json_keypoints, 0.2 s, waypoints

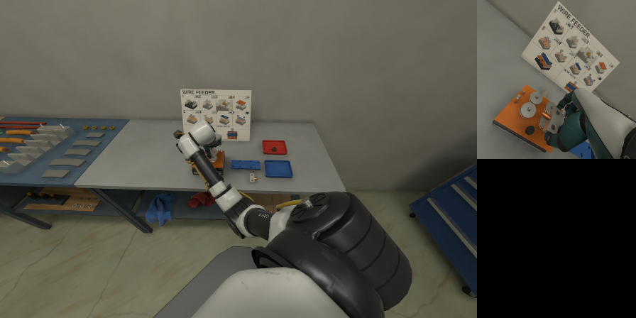R 541 -328 139, 0 0 -100, 71 -70 0, 29, tips 15 17 124, 14 78 125, 6 43 64, -10 42 57, -22 41 51. Base. Head -43 47. Camera 52 -57 675, 50 -46 -73, -68 -74 0
{"arm": {"points": [541.4, -328.0, 259.3, 523.9, -311.0, 139.3, 558.7, -345.2, 139.3], "thumb": [15.4, 16.7, 124.4], "index": [14.2, 77.8, 125.1], "middle": [6.4, 43.3, 64.1], "ring": [-9.9, 41.5, 56.8], "little": [-21.8, 41.1, 51.4]}, "base": [0.0, 0.0, 0.000], "head": [-0.744, 0.820]}

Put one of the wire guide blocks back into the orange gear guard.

{"arm": {"points": [620.3, -285.4, 254.3, 608.6, -274.0, 134.2, 633.3, -297.8, 134.4], "thumb": [16.6, 37.6, 120.0], "index": [17.1, 57.4, 121.3], "middle": [6.4, 45.3, 62.8], "ring": [-10.1, 41.3, 56.9], "little": [-21.5, 41.1, 50.8]}, "base": [-0.6, -0.4, 0.000], "head": [-0.739, 0.818]}
